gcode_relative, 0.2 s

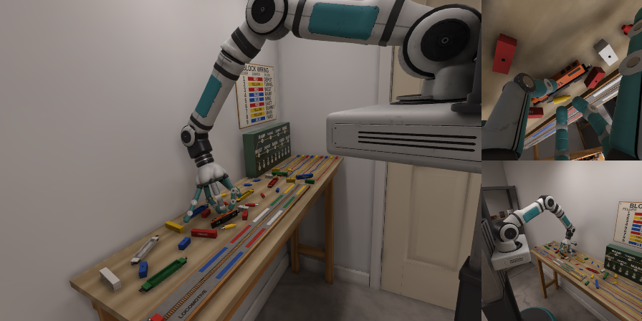R 512 251 44, -41 -6 -91, -90 -13 41, 32, tips 0 -24 146, 113 -36 129, 14 19 147, -14 20 147, -113 -36 129. Base. Camera -109 619 370, 78 -57 -24, -60 -79 -9

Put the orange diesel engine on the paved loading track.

G91 G1 X3.1 Y-6.8 Z-4.1 A0.0 B0.1 C0.6 S32.0
